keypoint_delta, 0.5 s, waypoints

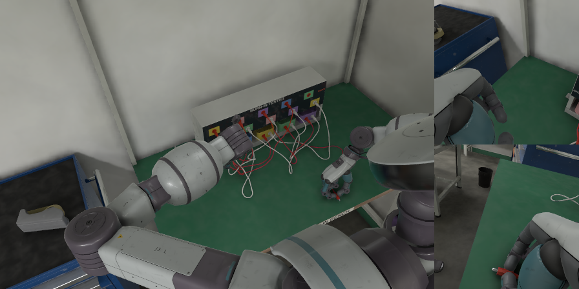R 362 1191 813, 9 96 -28, -98 3 -19, 0, tips 24 45 133, 27 69 135, 9 55 80. L -82 974 803, 18 94 28, 98 -17 -7, 7, tips 24 -38 133, 26 -78 135, 9 -54 92. Base. Camera 1190, -6 73 68, 100 8 0

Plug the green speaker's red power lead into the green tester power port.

R502470515499500496489501500t501507496i501493496m500500500 L500500500t500500500i500500500m500499499 B500500500
